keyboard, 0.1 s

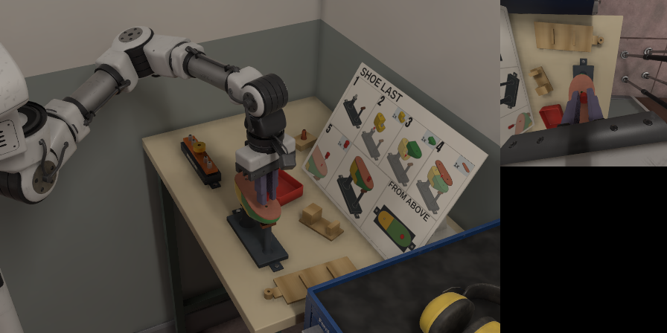R 28 767 952, 2 100 -1, -77 1 -63, 14. Base. Camera 930, 0 59 81, 100 1 0

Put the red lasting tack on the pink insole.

> f2 w2 x14
